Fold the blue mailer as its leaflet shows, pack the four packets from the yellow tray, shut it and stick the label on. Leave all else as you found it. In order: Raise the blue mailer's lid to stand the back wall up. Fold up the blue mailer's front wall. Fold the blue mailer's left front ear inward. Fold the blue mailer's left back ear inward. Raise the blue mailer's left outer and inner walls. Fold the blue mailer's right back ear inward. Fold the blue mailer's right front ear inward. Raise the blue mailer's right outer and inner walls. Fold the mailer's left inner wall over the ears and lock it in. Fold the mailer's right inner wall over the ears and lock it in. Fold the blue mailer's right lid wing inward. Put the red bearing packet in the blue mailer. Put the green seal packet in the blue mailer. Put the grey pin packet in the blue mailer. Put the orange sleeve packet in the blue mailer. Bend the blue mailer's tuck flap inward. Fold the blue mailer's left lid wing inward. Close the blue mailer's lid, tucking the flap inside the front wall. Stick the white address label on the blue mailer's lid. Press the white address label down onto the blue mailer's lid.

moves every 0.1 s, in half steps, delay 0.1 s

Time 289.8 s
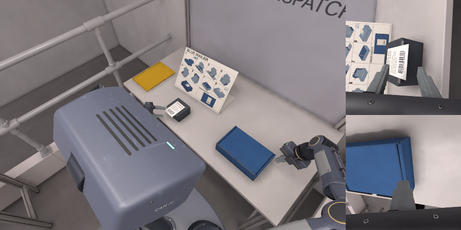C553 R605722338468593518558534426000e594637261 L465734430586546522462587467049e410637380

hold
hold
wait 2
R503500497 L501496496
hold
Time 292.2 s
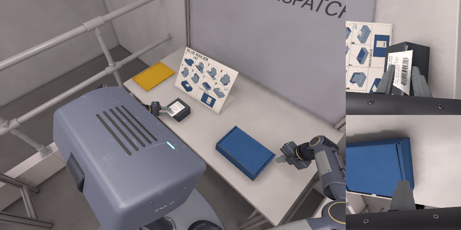C553 R606722338468593518558534426000e594637261 L474735432586546522462587467022e412640383

hold
hold
hold
hold
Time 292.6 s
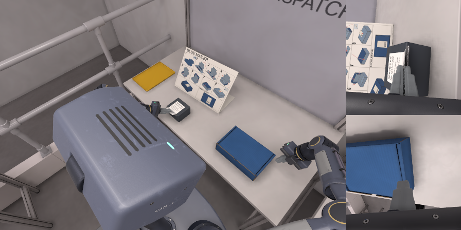C553 R606722338468593518558534426000e594637261 L475735432586546522462587468000e412640383

hold
hold
L499488499
L501474501
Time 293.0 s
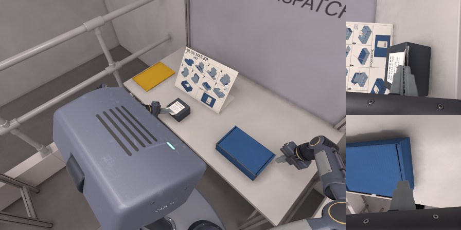C553 R606722338468593518558534426000e594637261 L475735432586545522462587468000e412640383

L504460501
L506456500
L501446499
L499440496e510456473
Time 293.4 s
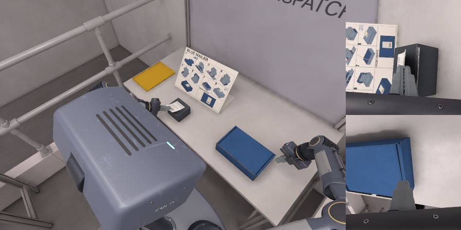C553 R606722338468593518558534426000e594637261 L475729433586546522462587468000e414634381

L503438489
L515442479
L540458461
L564482448
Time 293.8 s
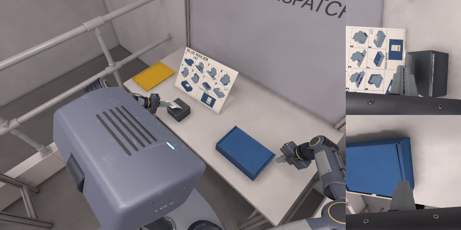C553 R606722338468593518558534426000e594637261 L476717431586546522462586468000e417624375

L583496438
L587500434
L591500429e504500501
L590502434
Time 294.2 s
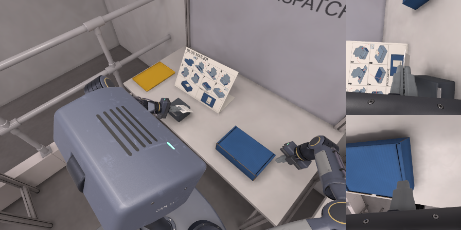C553 R606722338468593518558534426000e594637261 L494715418586546522462587468000e421620373

L591502432
L590502434
L591502429499500499500
L591502429
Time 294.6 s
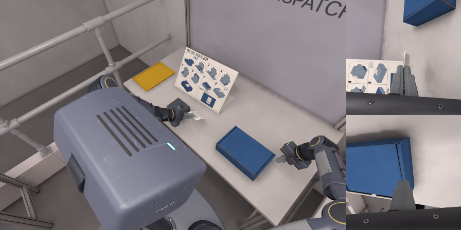C553 R606722338468593518558534426000e594637261 L513716405586546522462587468000e421622376

L591502429
L590502434
L590502434
L588502435
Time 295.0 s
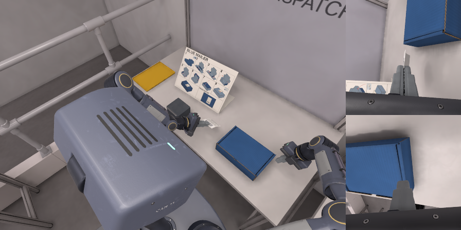C553 R606722338468593518558534426000e594637261 L532716390586546522462587467000e434625385

L587504434
L587502434e618516519
L588502432e618518511
L587502434e615518500
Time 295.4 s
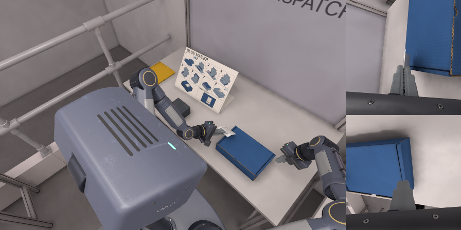C553 R606722338468593518558534426000e594637261 L550717377586546522462587467000e458628391

L588502432e616520490
L591502432e613520481
L590502434e606520474
L583502435e594518469
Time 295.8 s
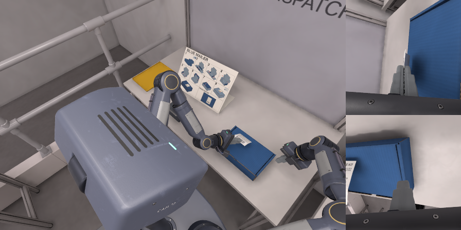C553 R606722337468593518558534426000e594637261 L569718363586546522462587467000e482631389

L552500458e560512478
L520498483e523504491
Le501500501
L497498500
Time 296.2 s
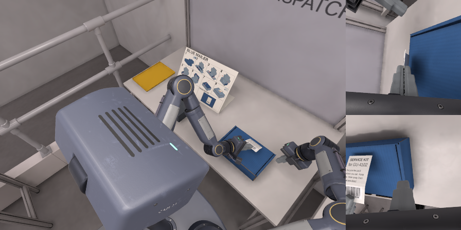C553 R606722337468593518558534426000e594637261 L579718356586546522462587467000e495634384

hold
hold
hold
L496498501
hold
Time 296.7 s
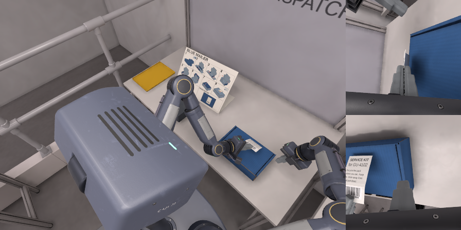C553 R606722337468593518558534426000e594637261 L579718356586546522462587467000e495634385

hold
hold
R486502517 L491516492
R474506533 L484532485
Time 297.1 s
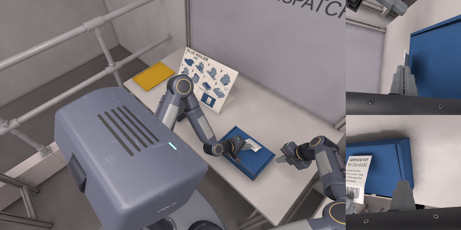C553 R606722338468593518558534426000e594637261 L578718356586546522462587467000e495634385

R467508543 L480542480
R468508541 L480540483e519546515
R467508540 L480542483
R467508540 L483542486
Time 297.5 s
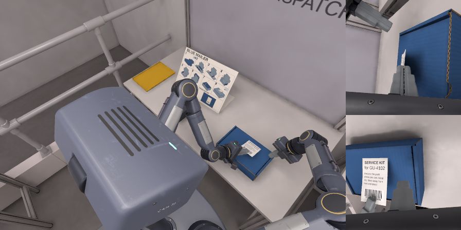C553 R601723345468593518558534426000e593639267 L575726353586546522462587467000e499641387

R468506541 L489538489
R468510541 L494532494
R467514540 L497518497
R465522539
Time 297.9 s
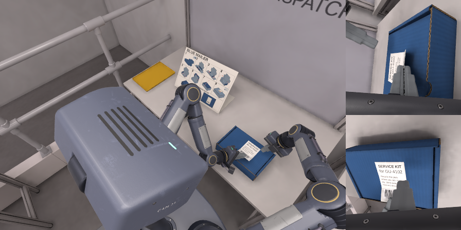C553 R593726355468593518558534426000e591640274 L573734351586546522462587467000e503650388

R467530537
R468536536
R474534527
R480532520
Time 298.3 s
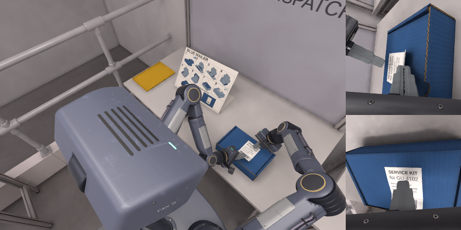C553 R587733363467593517558534426000e589645282 L573735351586546522462587467000e503651388

R489528509
R494524503
R499514499 L499494499
R499512499 L499490499500500500513
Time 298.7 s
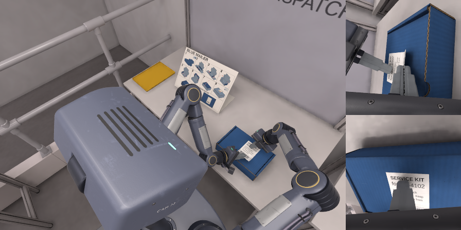C553 R585737365468593518558534426000e589648285 L573735351586546522462587468000e503651388

L499492499
hold
hold
hold
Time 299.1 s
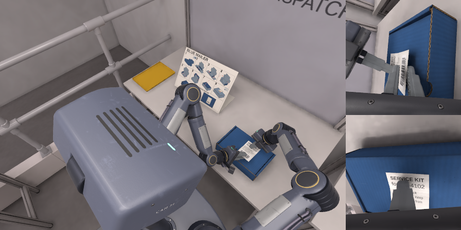C553 R585737365468593518558534426000e589648286 L573734351586546522462587468013e503649388

hold
hold
hold
L486492489
R497510497 L473484476e499496499
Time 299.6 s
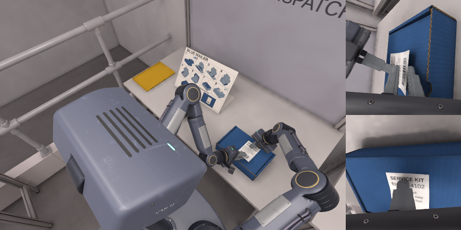C553 R585737365468593518558534426000e589648286 L572733351586546522462587467013e503649388

R493500493 L466480472e497494500
R486490489 L466480481499500501527
R471488475 L466480509494498503500
R463492467 L464482540489496506500
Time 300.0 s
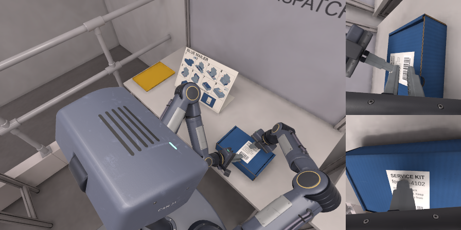C553 R584736364468593518558534426000e589647285 L566730347586547522461586466013e502648387

R467500471e504486482 L463484570485494510500e400442526
R477508481 L462486588482494513500e381436519
R490514490 L463486592480494512500e381438507
R497516494 L463484595480494512500e388442495
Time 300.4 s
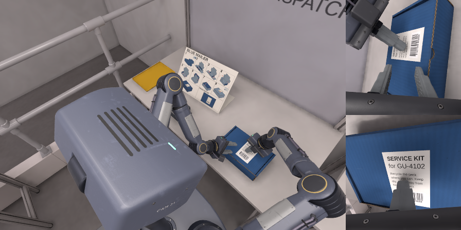C553 R578736359468593518558534426000e589643281 L559727360582554520458580457040e484637391

L463484592480492512500e399452489
R499510496497500500500 L463486592480492514500e411460483
R494500492 L463486595480494514500e421468481
R487490487 L467486585482496513500
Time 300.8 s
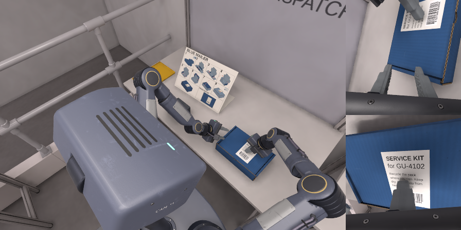C553 R578737359468593518558534426000e589643281 L551724382575565515453567443040e463626390

R474488475 L477490553487496507500
R464492468 L489494517
R468502469
R478508479
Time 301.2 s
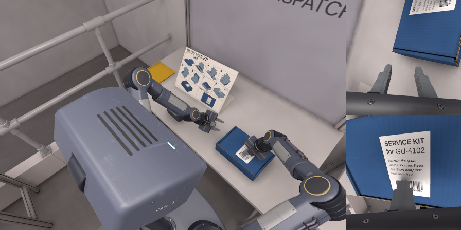C553 R573736354468593517558534426000e588639278 L547722391571569512452561437040e454623387

R491514489 L501500499
R497516494
R500512497
hold
